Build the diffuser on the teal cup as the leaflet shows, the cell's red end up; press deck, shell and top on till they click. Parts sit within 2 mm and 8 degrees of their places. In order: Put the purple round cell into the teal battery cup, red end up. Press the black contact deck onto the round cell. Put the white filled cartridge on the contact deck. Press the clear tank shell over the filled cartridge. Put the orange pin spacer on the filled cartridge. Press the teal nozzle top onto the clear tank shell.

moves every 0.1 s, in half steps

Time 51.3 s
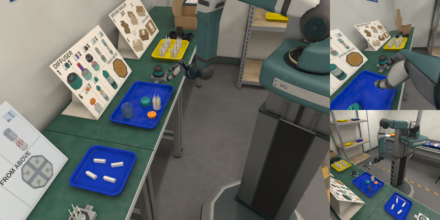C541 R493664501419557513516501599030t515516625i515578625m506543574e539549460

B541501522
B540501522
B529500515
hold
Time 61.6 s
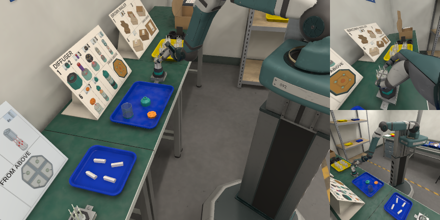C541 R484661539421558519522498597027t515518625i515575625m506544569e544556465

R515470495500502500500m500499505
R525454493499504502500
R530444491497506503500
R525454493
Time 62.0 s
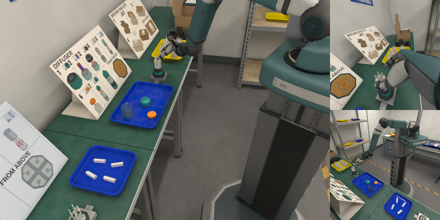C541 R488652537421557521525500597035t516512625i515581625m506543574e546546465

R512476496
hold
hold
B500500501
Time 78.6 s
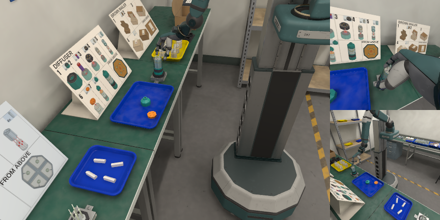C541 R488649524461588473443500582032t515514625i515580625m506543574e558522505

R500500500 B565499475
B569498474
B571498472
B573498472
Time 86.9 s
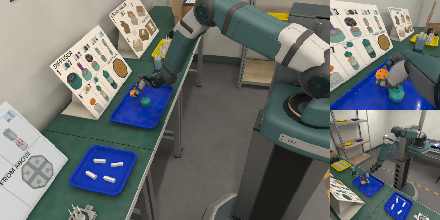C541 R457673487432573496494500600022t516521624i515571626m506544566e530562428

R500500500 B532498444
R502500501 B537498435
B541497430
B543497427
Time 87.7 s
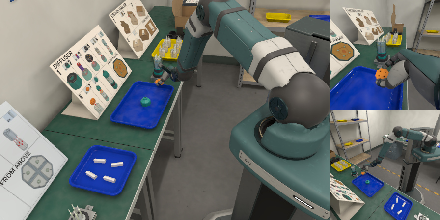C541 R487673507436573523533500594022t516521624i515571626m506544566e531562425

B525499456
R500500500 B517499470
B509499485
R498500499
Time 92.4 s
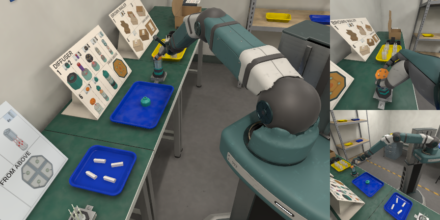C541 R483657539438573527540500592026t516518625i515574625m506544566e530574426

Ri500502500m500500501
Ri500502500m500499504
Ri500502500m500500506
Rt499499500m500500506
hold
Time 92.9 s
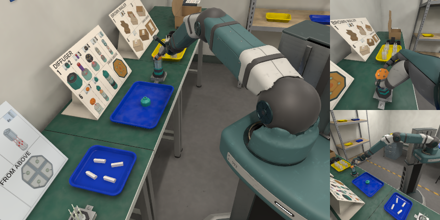C541 R483657539438573527540500592028t516517625i515576625m506544572e530574426

Ri500501500m500500502
Rm500500501
Rm500500501
R506490496t500495500i500505501
R514472486501502503500
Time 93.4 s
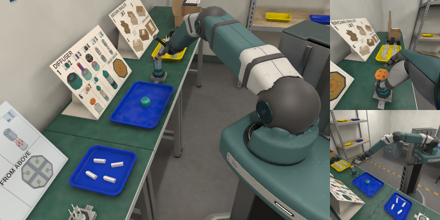C541 R484656538438573528540499591032t515515625i515579626m506544574e531573426

R518462466503504503500i500504500
R516466440502502505500
R509482417503500508500
R497502403503500508500
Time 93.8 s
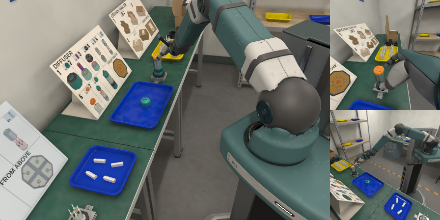C541 R487650525435569531542499591036t515512625i515582625m506544574e532556422

R486522399501498507500
R481534401501496507500
R475542405503494508500
R474548407503494508500
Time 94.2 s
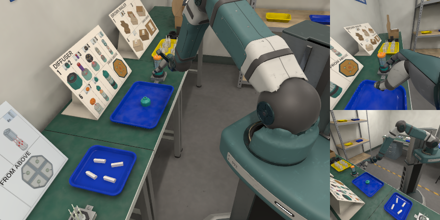C541 R483657505430565531539499592036t515512625i515582625m506544574e528550419

R472554410501494509500
R471556414501494509500
R471558419503494508500
R475558429503494508500
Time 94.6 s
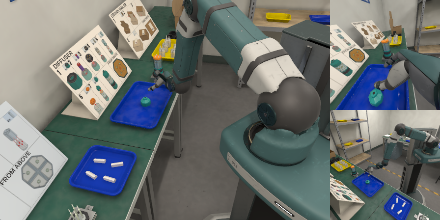C541 R478668487425560528535499594036t515512625i515582625m506544574e523555418

R478552443501494507500
R486544462
R490532478500498504500
R495516491
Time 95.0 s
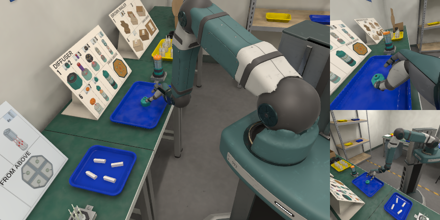C541 R475677480423557527533500594036t515512625i515582625m506544574e518563419

hold
hold
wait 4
R488518504500498500500
R475536507500496500500
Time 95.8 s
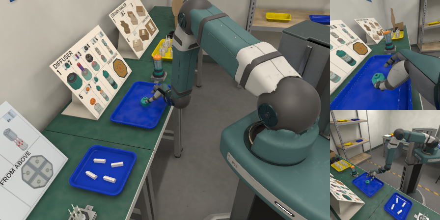C541 R474678481423557527533500594036t515512625i515582625m506544574e518565419

R471542507500496500500
R475534507500496500500t500506500i500495500
R487520505
R495508502i500495500
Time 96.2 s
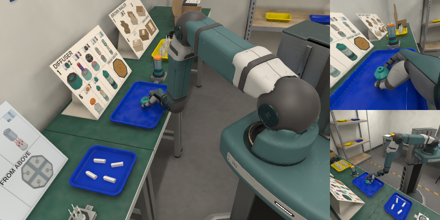C541 R469685482422557525531500595031t515516625i515578625m506544574e515573419

R500502500t500504500i500495500
Rt500504500i500495500
Rt500500499i500499500
Rt500503499i501497499
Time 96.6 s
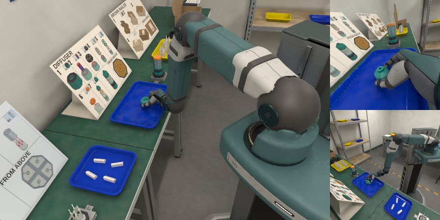C541 R469685482422557525531500595027t515518625i515576626m506544574e515573419

Rt500507499i501493499m500500497
Rt500511498i501490498
R499498502m500500497
R500482506t501511499i501490499m500500497
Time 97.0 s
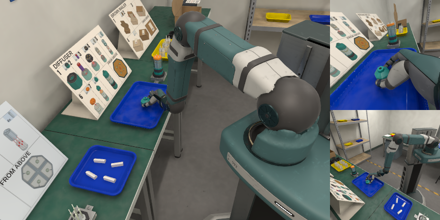C541 R469685482422557525531500595025t515519624i515574625m506544571e515573419

R500462515500502500500m500500497
R503440529m500500497
R504428543500504500500i501489498m500500497
R502418557500504500500
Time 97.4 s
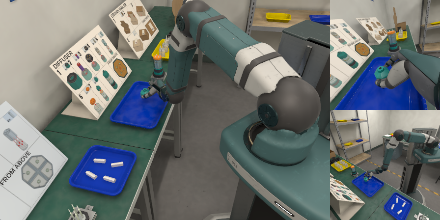C541 R469674488422557527532500595025t515519625i515575625m507544568e517564419

R503412566500506500500t501510498m500500497
R504410569500506500500
R506414570500506500500m500500497
R504424562
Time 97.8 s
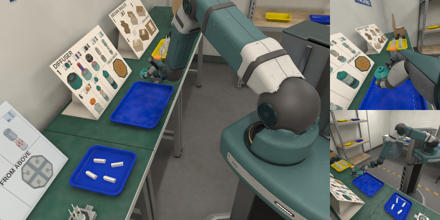C541 R470656502424557530536500593025t515519624i515574625m507544564e522554417

R504440552501504498500
R503466529
R502488512
hold
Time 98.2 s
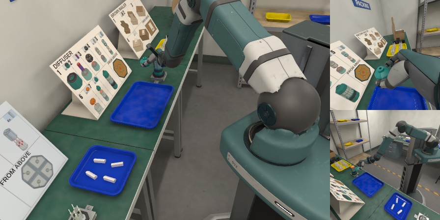C541 R470648509424558531538500593025t515519624i515574625m507544563e524550417

hold
hold
B497500502
B492500505
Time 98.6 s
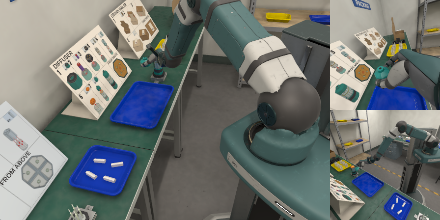C541 R470648509424558531538500593025t515519624i515574625m507544563e524551417

B485500510
B478500514
B472500518
B467499521
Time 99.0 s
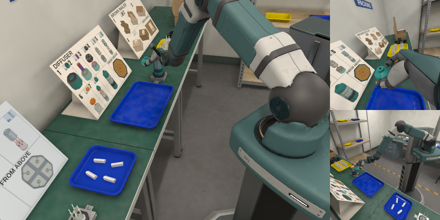C541 R472648511423558528534500594025t515519624i515574625m507544563e529551420

R498498499 B461499525
B455499527
B450499530
B446498535
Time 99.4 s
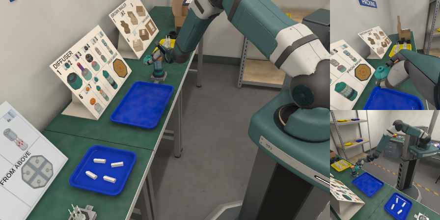C541 R475648513421558521525500597025t515519624i515574625m507544563e538550428

B441498538
B437498539
B434498540
B431497544
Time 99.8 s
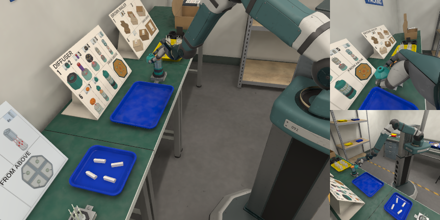C541 R478648518419558512514500599025t515519624i515574625m507544563e551550439

B429497546
B427497546
R500502500 B425497546
B424496548
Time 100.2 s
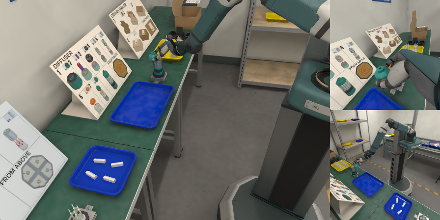C541 R480648522418558500500500600025t515519624i515574625m507544563e563550455

B423496548
B424497546
B425497545
B427497547
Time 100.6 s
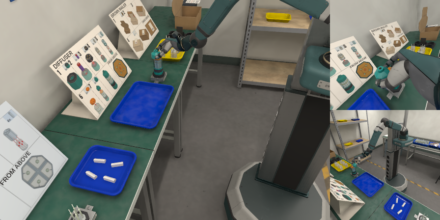C541 R483648528419558489486500599025t515519624i515574625m507544563e574551473

R499498497500500500500 B428497546
B430497543
R500500500 B433497542
B437497539
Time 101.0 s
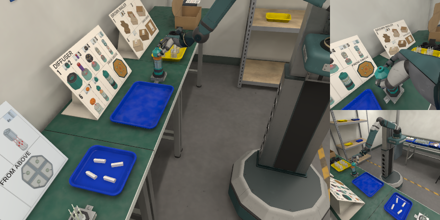C541 R484648533421558478473500596025t515519624i515574625m507544563e582550491

B440497537
B444498533
R500500500 B449498530
B454498528
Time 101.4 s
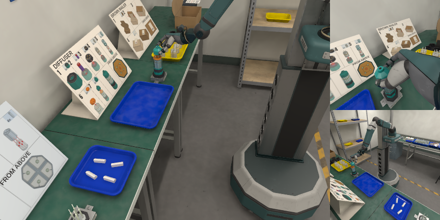C541 R485648538424558470464500593025t515519624i515574625m507544563e587550506

B459498525
R500500500 B465499520
B471499516
R500500500 B477499514
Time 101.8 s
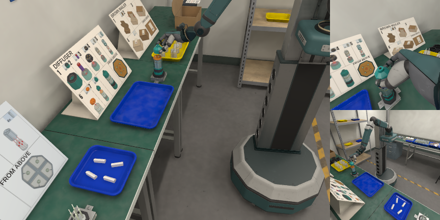C541 R485648541426558466458500591025t515519624i515574625m507544563e589550516

B483499511
B490499506
hold
hold
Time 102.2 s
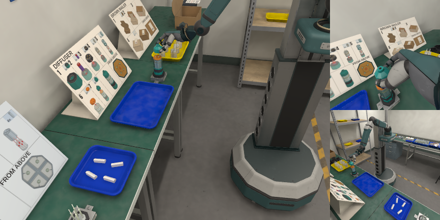C541 R485648543426558465457500590025t515519624i515574625m507544563e589550519

hold
hold
hold
hold
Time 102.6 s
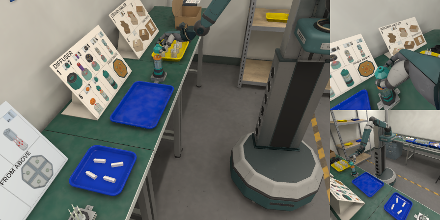C541 R485648542426558465457500590025t515519624i515574625m507544563e589550519

hold
hold
hold
R495508491500498500500 B500500500
R489514485
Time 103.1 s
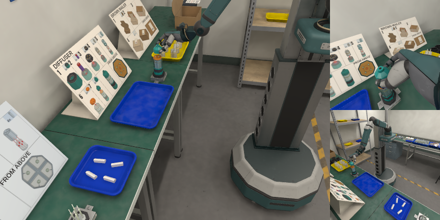C541 R485648541426558465457500590025t515519624i515574625m507544563e589551519

R490512487500498500500
hold
hold
hold
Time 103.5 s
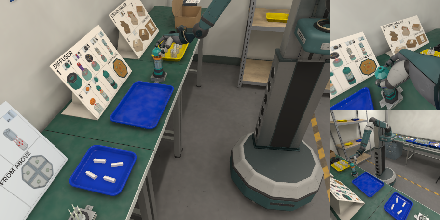C541 R484650539427558464456500590025t515519624i515574625m507544563e588553518

hold
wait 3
Rt502511498m500501499
hold
hold
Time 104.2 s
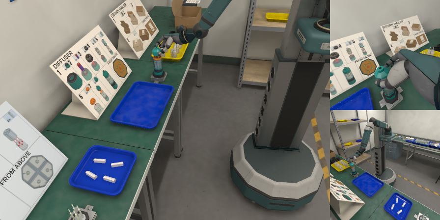C541 R483650539427558464456500590026t517519624i515574625m507545562e588553518

R500504500
R502510501
R502514501
R499512502
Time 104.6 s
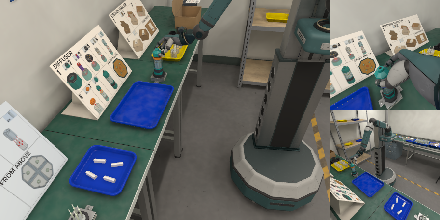C541 R484652540427558464456500590026t517519624i515574625m507545562e588554518

R499510502
R500510500
R501510498
R500508500
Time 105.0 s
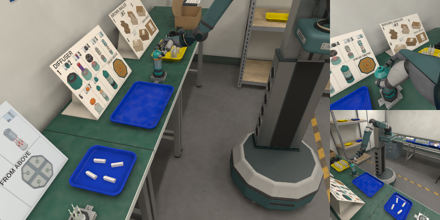C541 R484654539427558464456500590026t517519624i515574625m507545562e587556519

R500506500
R500506500
R500506500
Rt500510498
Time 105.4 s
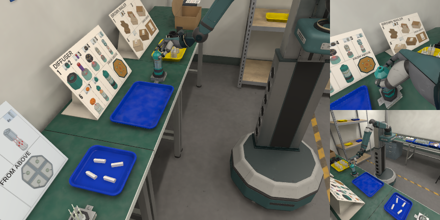C541 R483656540427558464456500590026t517519624i515574625m507545562e587557519

R502502501
hold
R500502500
hold
Rt500514498i501486498m500500501
R500504500t501527494i503475493m500500502
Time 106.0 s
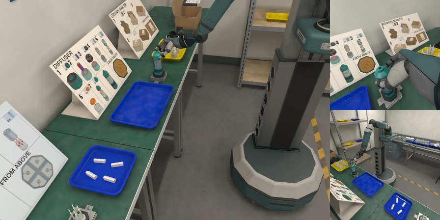C541 R484656540427558464456500590026t516519624i515574625m507545562e587557519

R500508500t503539487i505463486
R500512500t503539486i505463485
R500516500t502540485i505461484m500500499
R500518500
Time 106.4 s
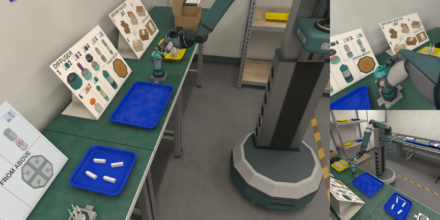C541 R484656540426557464456499590024t518520624i517573625m506545564e586558519

R501520498
R500522500
R500524500
R500524500
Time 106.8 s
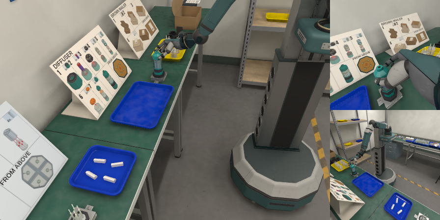C541 R484657540426557464456499590024t520520624i518573625m507545563e586559519

hold
hold
R498514499t499521495i500479495
R500508500t499500500i500499500
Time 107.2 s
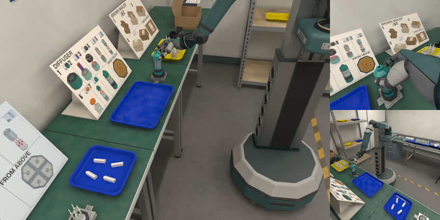C541 R484657540426557464456499590025t520520624i517574625m507545563e586559519

R498502499t500498500i500502500
R500498500t500496500i501504500
R498492499t499493500i500506500m500499503
R502490501t498496500i499504500m500499505
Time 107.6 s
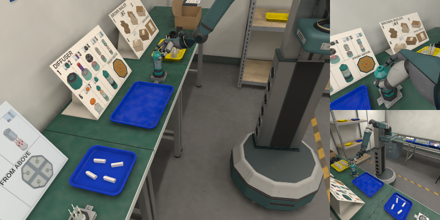C541 R484656540427558464456500590033t519514624i518579626m507544564e587558519

R512480503t497487500i498514500m500500506
R526464504500502500500t497478500i498521500m500500506
R548448498t498477499i499520499m500500506
R565442490500502500500t498484498i499514498
